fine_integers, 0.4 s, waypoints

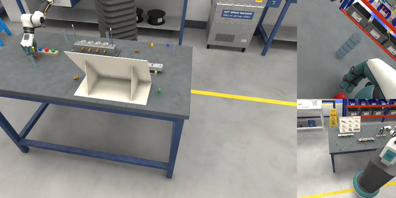R 322 -767 882, 0 0 -100, 82 -58 0, 22, tips 15 28 124, 24 65 125, 6 66 125, -10 40 66, -22 39 59. Base. Camera 1743 -703 1663, -60 36 -71, 51 86 1
32236,-76710,88186,-27897,-14417,5,2212,1480,2837,12403,2353,6527,12514,631,6572,12535,-1007,4008,6588,-2176,3866,5922,0,0,0

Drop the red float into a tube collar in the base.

32257,-76691,87220,-27908,-14432,39,2219,1548,2831,12407,2351,6533,12512,630,6567,12500,-965,4032,6592,-2159,3905,5850,-6,-7,-2
